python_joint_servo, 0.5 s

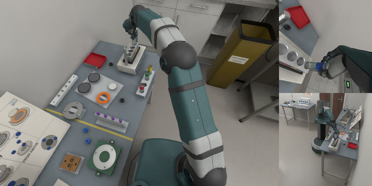R joints -33 48 55 30 -45, 721 411 974, 47 -20 -86, 39 92 0, 20, tips 15 27 124, 24 62 126, 6 60 125. Torso joints 525. Base. Camera 7 190 1462, 51 13 -85, 25 -97 0
arm.servo_j([-0.572, 0.843, 0.961, 0.521, -0.783])
arm.gripper.move(0.020)
arm.move_thumb(0.015, 0.027, 0.124)
arm.move_index(0.024, 0.062, 0.126)
arm.move_middle(0.006, 0.060, 0.125)
torso.move(0.525)
base.move(0.000, 0.000, 0.000)

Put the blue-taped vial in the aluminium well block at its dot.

arm.servo_j([-0.572, 0.865, 1.010, 0.450, -0.784])
arm.gripper.move(0.005)
arm.move_thumb(0.016, 0.039, 0.121)
arm.move_index(0.022, 0.053, 0.123)
arm.move_middle(0.006, 0.056, 0.124)
